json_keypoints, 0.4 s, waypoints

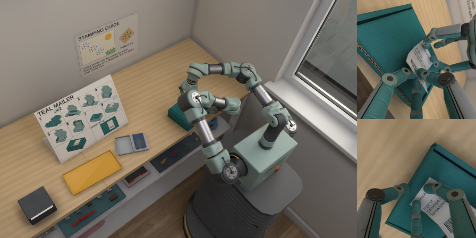R 566 3 933, 10 2 -99, -98 -20 -10, 31, tips 0 -24 147, 20 12 146, -21 12 146. L 465 -15 950, 74 15 -66, 64 13 75, 0, tips 0 8 146, 5 -3 146, -6 -3 145. Base. Camera -280 935 2360, 42 -44 -79, -62 -78 11
{"right": {"points": [553.9, 0.9, 1052.8, 590.9, 8.2, 936.0, 540.7, -1.8, 930.8], "thumb": [0.0, -24.2, 147.1], "index": [20.0, 11.8, 146.3], "middle": [-20.6, 11.7, 146.3]}, "left": {"points": [376.0, -32.5, 1028.3, 471.3, -13.6, 957.1, 458.4, -16.3, 942.0], "thumb": [0.0, 8.3, 146.0], "index": [5.3, -3.1, 145.8], "middle": [-5.8, -3.4, 145.2]}, "base": [0.0, 0.0, 0.000]}

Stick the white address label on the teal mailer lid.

{"right": {"points": [553.7, 0.4, 1047.5, 592.1, 8.0, 930.9, 539.0, -2.6, 925.4], "thumb": [0.0, -24.1, 146.5], "index": [21.4, 12.7, 147.2], "middle": [-22.0, 12.5, 147.1]}, "left": {"points": [376.3, -31.5, 1028.2, 471.5, -12.5, 957.0, 458.7, -15.2, 941.9], "thumb": [0.0, -3.4, 139.8], "index": [-9.4, 5.8, 135.7], "middle": [8.0, 4.5, 136.2]}, "base": [-0.1, -0.1, 0.001]}
